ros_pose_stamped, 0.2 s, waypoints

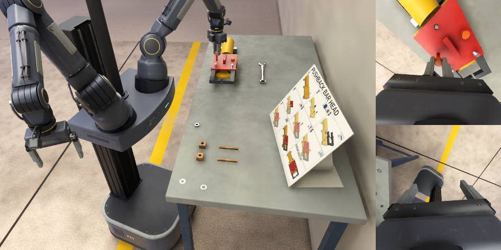R 98 -450 1075, 0 0 -100, -76 -65 0, 110. L 215 583 943, 0 0 -100, 86 -51 0, 18. Base. Camera 750 -823 1712, -36 67 -65, 90 42 -7
right_pose: {position: {x: 0.0977, y: -0.4501, z: 1.0746}, orientation: {x: 0.907, y: -0.420, z: 0.000, w: 0.000}}
right_gripper: {position: 0.1100}
left_pose: {position: {x: 0.2153, y: 0.5829, z: 0.9425}, orientation: {x: 0.868, y: 0.497, z: -0.002, w: 0.000}}
left_gripper: {position: 0.0182}
base: {forward: 0.0000, left: 0.0000, turn_left: 0.000}

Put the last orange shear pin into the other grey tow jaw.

left_pose: {position: {x: 0.2148, y: 0.5831, z: 0.9395}, orientation: {x: 0.868, y: 0.497, z: -0.002, w: 0.000}}
left_gripper: {position: 0.0004}
